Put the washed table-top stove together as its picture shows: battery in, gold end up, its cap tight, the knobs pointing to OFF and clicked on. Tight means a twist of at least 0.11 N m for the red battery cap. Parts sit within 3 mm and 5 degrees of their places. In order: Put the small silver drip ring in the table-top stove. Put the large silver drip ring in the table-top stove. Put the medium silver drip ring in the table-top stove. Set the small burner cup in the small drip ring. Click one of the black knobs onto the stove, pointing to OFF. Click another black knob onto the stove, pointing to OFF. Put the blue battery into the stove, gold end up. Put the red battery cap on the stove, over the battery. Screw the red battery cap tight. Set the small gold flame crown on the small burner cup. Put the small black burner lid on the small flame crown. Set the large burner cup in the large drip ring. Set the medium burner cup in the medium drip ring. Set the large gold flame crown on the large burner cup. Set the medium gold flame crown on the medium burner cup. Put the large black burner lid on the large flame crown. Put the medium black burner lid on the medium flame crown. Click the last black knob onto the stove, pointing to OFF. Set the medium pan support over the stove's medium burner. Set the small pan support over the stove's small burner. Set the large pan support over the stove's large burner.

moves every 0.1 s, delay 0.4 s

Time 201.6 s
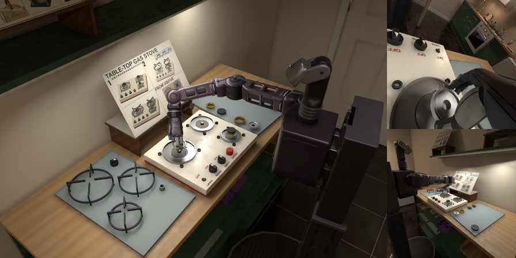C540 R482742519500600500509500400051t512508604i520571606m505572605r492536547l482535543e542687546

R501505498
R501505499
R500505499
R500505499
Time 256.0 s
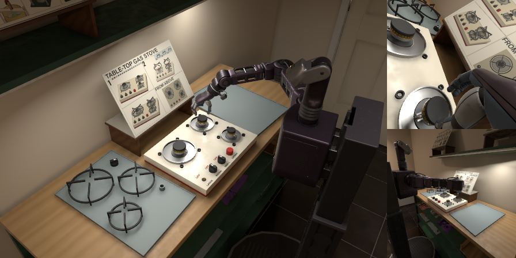C540 R507737569500600500400500495047t512510605i520569605m505569605r492534556l482533550e596685577

B511546543
B509538534
B505523521
B503511510
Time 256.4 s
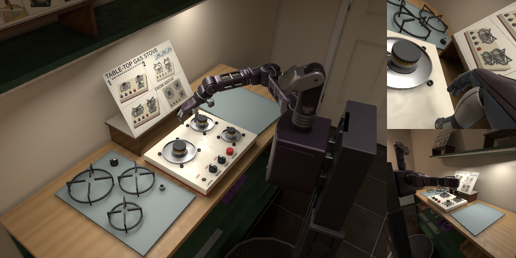C540 R488737548500600500401500485047t512510605i520569605m505569605r492534556l482533550e580685567

B505512512
B511525525
B516538538
B519545543
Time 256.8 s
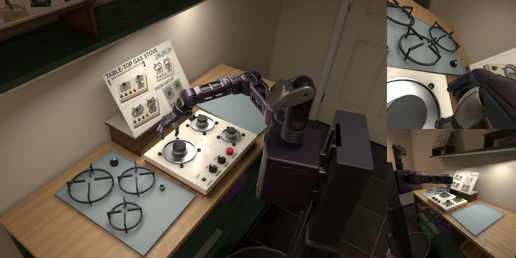C540 R471737526501600501403501477047t512510605i520569605m505569605r492534556l482533550e558685551

B518544542
B515536536
B510523523
hold
